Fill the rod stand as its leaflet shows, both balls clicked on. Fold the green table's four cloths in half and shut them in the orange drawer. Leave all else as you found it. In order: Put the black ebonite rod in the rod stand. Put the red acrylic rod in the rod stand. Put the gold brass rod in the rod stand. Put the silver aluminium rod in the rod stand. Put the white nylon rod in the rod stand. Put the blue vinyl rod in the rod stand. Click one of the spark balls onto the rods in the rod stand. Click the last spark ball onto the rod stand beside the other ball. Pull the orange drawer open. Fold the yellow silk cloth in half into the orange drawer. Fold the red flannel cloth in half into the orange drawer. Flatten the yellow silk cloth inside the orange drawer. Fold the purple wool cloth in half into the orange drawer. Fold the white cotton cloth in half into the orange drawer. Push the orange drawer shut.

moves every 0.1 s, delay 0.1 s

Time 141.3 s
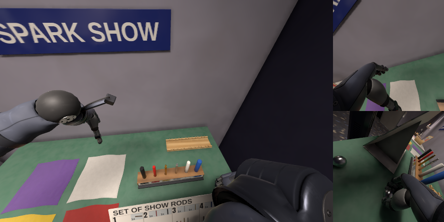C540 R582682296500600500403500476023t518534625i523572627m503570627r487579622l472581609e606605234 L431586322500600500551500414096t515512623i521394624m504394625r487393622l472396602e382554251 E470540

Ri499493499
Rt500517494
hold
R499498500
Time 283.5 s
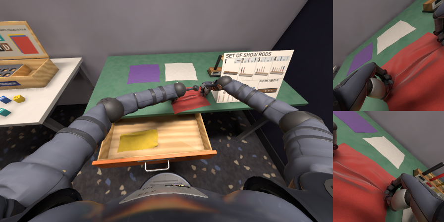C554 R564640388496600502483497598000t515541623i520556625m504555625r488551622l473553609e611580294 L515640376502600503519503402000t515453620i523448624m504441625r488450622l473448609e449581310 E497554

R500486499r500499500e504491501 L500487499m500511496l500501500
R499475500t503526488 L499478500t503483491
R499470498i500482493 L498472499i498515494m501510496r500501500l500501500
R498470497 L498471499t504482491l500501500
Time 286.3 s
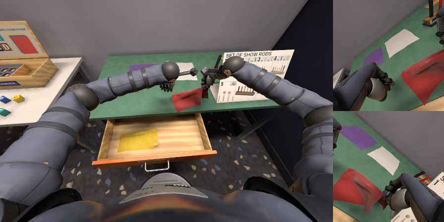C554 R556609373497600500486500599000t516540623i524554626m504555625r488548622l473551609e618568292 L505610366503600500514500401000t514451615i524452625m504450624r487446622l471444610e431568312 E497554

L506511510497499499500t498531503i502472503m500476501r501479500l500478500
L506512511497499499500t501519501i499485500m501487499r501490499
L505512511496499499500t502508501i497491499m501490499r500494498l502492498
L505511510496499500500t502502502i497493499r500495499
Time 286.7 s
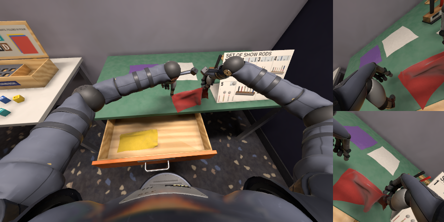C554 R556609373497600500486500599000t516540623i524554626m504555625r488548622l473551609e618568292 L507615370504600495515494401051t511488621i526422629m503423626r488422622l471419611e435570313 E497554

L506512510497499500500i497494499m500496500l501497499
L506512510497500499500t502500502i498497499
L505512511496499499500i498499499
L505512511496499499500i499500499
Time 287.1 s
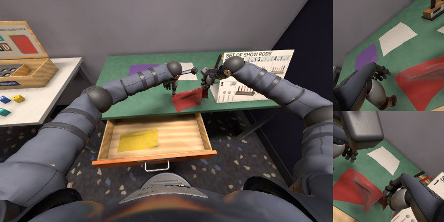C554 R556609373497600500486500599000t516540623i524554626m504555625r488548622l473551609e618568292 L510620374505599489516488402058t513489623i523415628m504417626r488417622l472415609e441571313 E497554

L506512510497499499500i499502498
L506512510497500499500i499503498
L505511509497500500500t501500501e516495501
L504509508498499500500e514493501
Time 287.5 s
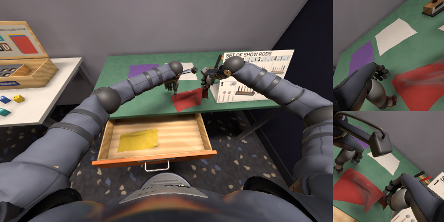C554 R556609373497600500486500599000t516540623i524554626m504555625r488548622l473551609e618568292 L512625378506598483517482403056t514489624i521417626m504417626r488417622l472415609e448572313 E497554

L503506506499499499500e509494501
L502504503m500500499
L500501501500500500500
hold
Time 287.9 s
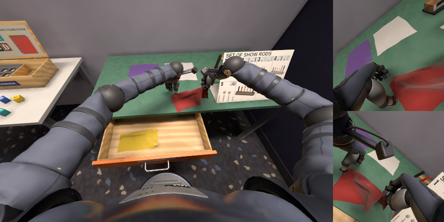C554 R556609373497600500486500599000t516540623i524554626m504555625r488548622l473551609e618568292 L513628381507598481517480404056t515489624i521418625m504417625r488417622l472415609e452570313 E497554

L500499500
hold
L501504500
L501511499
L501515498
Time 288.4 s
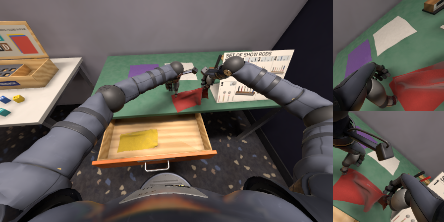C554 R556609373497600500486500599000t516540623i524554626m504555625r488548622l473551609e618568292 L514629381507598481517480403056t515489624i521418625m504417625r488417622l472415609e453570313 E497554

L501516499
L501516499
L502515499
L501511499
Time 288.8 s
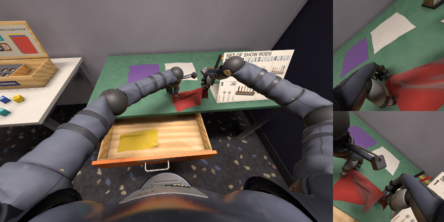C554 R556609373497600500486500599000t516540623i524554626m504555625r488548622l473551609e618568292 L514635380507598481517480403056t515489624i521418625m504417625r488417622l472415609e454573312 E497554

hold
L500500500
hold
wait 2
L502499500t500495500i500505500m500505500r500505500l500505500
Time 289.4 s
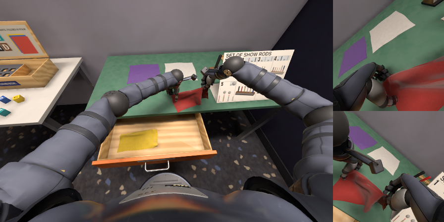C554 R556609373497600500486500599000t516540623i524554626m504555625r488548622l473551609e618568292 L514637380507598481518481403056t515489624i521418625m504417625r488417622l472415609e455574311 E497554

L503500500
L503500500t500495500i500505500m500505500r500505500l500505500
Lt500496500i500505500m500505500r500505500l500505500
Lt500496500i500505500m500504500r500505500l500505500
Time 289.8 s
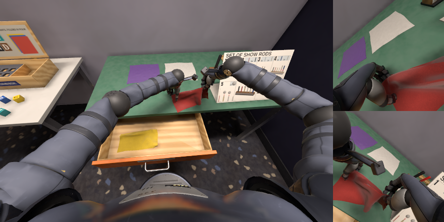C554 R556609373497600500486500599000t516540623i524554626m504555625r488548622l473551609e618568292 L516637380507598481517480403046t515484625i521423626m504423625r488423622l472421609e457574311 E497554

Lt500496500i500505500m500504500r500505500l500505500
Lt500496500i500505500m500504500r500505500l500505500
Lt500496500i500505500m500504500r500505500l500505500
Lt500495500i500505500m500504500r500505500l500505500
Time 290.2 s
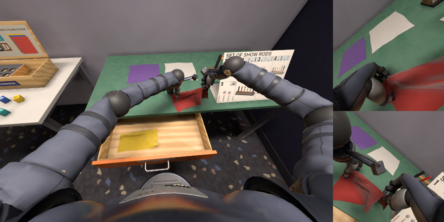C554 R556609373497600500486500599000t516540623i524554626m504555625r488548622l473551609e618568292 L516637380507598481518481403035t515479625i521430626m504428625r488429622l472428609e457574311 E497554

Lt500495500i500505500m500504500r500505500l500505500
Lt500495500i500506500m500504500r500505500l500505500
Lt500495500i500506500m500504500r500505500l501505500
Lt500495500i500506500m500504501r500505500l501506500
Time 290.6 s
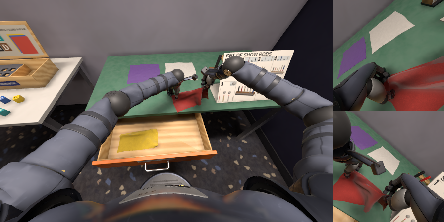C554 R556609373497600500486500599000t516540623i524554626m504555625r488548622l473551609e618568292 L516637380507598481517481403023t515473625i521437626m504433625r488436622l472434609e457574311 E497554

Lt500495500i500506500m500504501r500505500l500505500
Lt500495500i500506500m500505500r500505500l500505500
Lt500494500i500507500m500506500r500505500l500505500
Lt500494499i500507499m500506499r500505500l500505500
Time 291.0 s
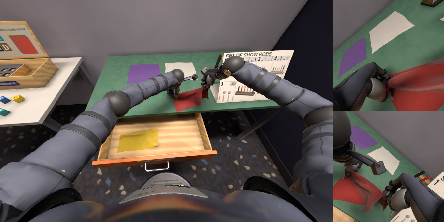C554 R556609373497600500486500599000t516540623i524554626m504555625r488548622l473551609e618568292 L516637380507598481518481403013t515469625i521443626m504439626r488442622l472441609e457574311 E497554

Lt500493499i500508498m500506499r500506500l500505500
Lt500493499i500507498m500506499r500506500l500505500
Lm500505500r500506500l500506500
Lt501498499m500505500r500505500
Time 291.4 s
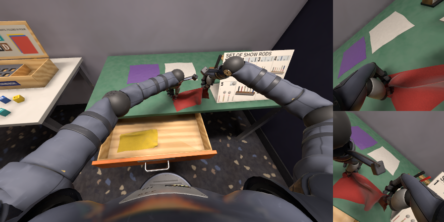C554 R556609373497600500486500599000t516540623i524555626m504555625r488548622l473551609e618568292 L516637380507598481518481403003t514465625i522449626m504445625r488449622l472447609e457574311 E497554

Lm500506500
Lm501507499
Lt502491498i499502499m501502498
Lt503482495i499506497m501502497
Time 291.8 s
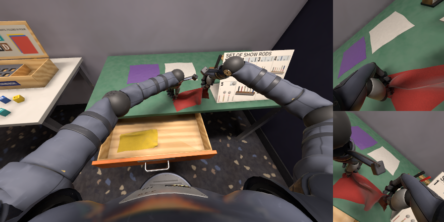C554 R556609373497600500486500599000t516540623i524554626m504555625r488548622l473551609e618568292 L516637380507598481518481403002t514467625i522450625m504450626r488453622l472451609e457574311 E497554

Lt504475492i498510496m500504497
Lt504475491i498512495m500506497
hold
Lm501507497
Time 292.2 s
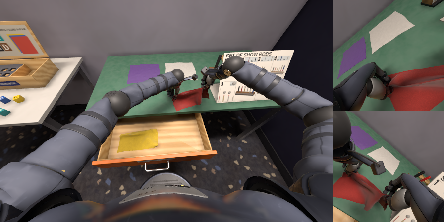C554 R556609373497600500486500599000t516540623i524555626m504555625r488548622l473551609e618568292 L516637380507598481517481403001t513464625i520449626m504448626r488453622l472451609e457574311 E497554

hold
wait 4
R500499499 L497494498
L494488496502501500500
R499498499 L490483495503501500500
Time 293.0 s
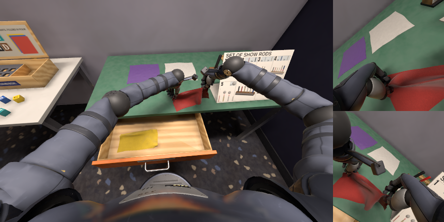C554 R556609373497600500486500599000t516540623i524555626m504555625r488548622l473551609e618568292 L515637380507598481517481403001t513464625i520449626m504447626r488453622l472451609e456574311 E497554

R498498498 L489481493503501501500
R498498498 L489479492503501501500e477490504
R499498499500501500500 L491478491503501500500
R499498499 L491478490503501500500
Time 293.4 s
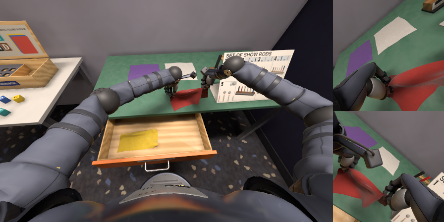C554 R556609372497600500486500599000t516540623i524555626m504555625r488548622l473551609e618568292 L511629377505599486516486402001t513464625i520449626m504447626r488453622l472451609e446572313 E497554

R498498498 L491480488504501501500
R498498498 L491479488504501501500
R499498498 L492479487503501501500
R499498499 L493480487503501501500
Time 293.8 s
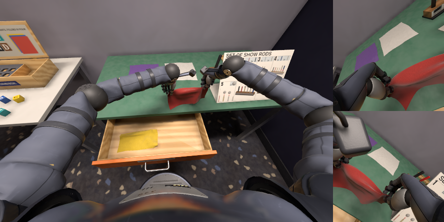C554 R555608372497600500487500599000t516540623i524554626m504555625r488548622l473551609e618567292 L507620373504600492515492401001t513464625i520449626m504447626r488453622l472451609e437569313 E497554

R499499499 L494480487504501500500
R499499499 L495481487504501500500e487491500
R499499498 L495483488503501501500e489490500
R499498499500501500500 L496486490502501501500e492492500
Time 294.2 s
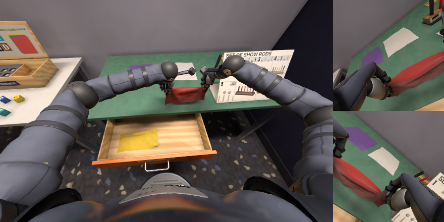C554 R554607371497600500487500599000t516540623i524554626m504555625r488548622l473551609e618567292 L504611367504600498514498401000t513464625i520449626m504447626r488453622l472451609e430565313 E497554

L497490493
L498495496
L499498499500500500500
R501500499
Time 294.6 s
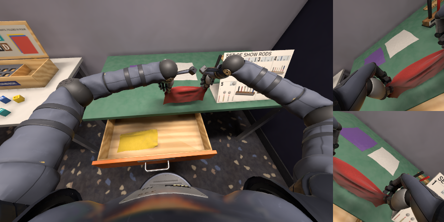C554 R554607371497600500488500599000t516540623i524554626m504555625r488548622l473551609e618567292 L503607364503600500513500401000t513464625i520449626m504448626r488453622l472451609e428563313 E497554

hold
hold
hold
hold
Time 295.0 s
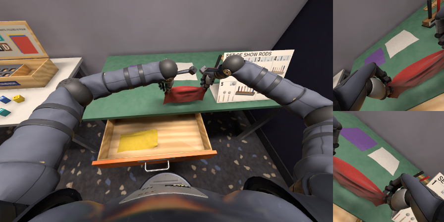C554 R554607371497600500488500599000t516540623i524554626m504555625r488548622l473551609e618567292 L503607364503600500513500401000t513464625i520449626m504448626r488453622l472451609e428563313 E497554

hold
hold
hold
hold
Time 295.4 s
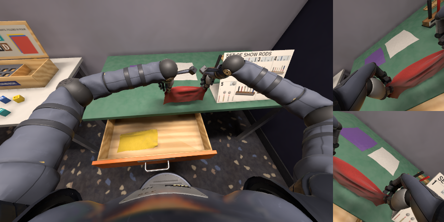C554 R554607371497600500488500599000t516540623i524554626m504555625r488548622l473551609e618567292 L503607364503600500513500401000t513464625i520449626m504448626r488453622l472451609e428563313 E497554

hold
hold
R497501491 L495501491
R493501481 L491502481
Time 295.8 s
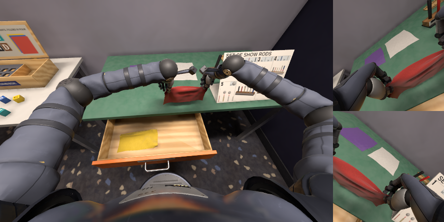C554 R554607371497600500488500599000t516540623i524554626m504555625r488548622l473551609e618567292 L503607364503600500513500401000t513464625i520449626m504448626r488453622l472451609e428563313 E497554

R489502471 L487503472500501500500
R486502465500501500500 L485502467
R485503463 L484503464500501500500e478502493
R486505463500501500500 L485505464
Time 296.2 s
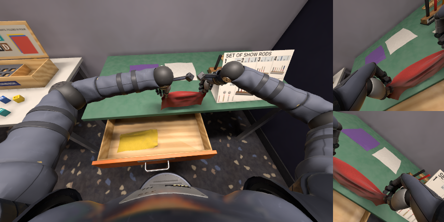C554 R549608360497600500488500599000t516540623i524554626m504555625r488548622l473551609e620568289 L499608354503600501512500401000t513464625i520449626m504448626r488453622l472451609e421565311 E497554

R487509463 L486509465499501500500
R489512464499501499500 L488513465
R491517465e503504494 L490517466500501501500
R493520466500501500500 L492520468500501500500
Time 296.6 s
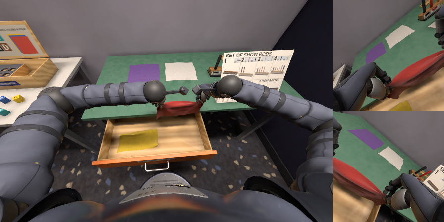C554 R544611344497600500489500599000t516540623i524554626m504555625r488548622l473551609e622570286 L493611338503600501511500401000t513464625i520449626m504448626r488453622l472451609e413568307 E497554

R495523466500501500500 L494522469499501500500
R495524467499501500500 L495524469499501500500e495513493
R497524468499501500500 L496524469
R499525468 L498524470
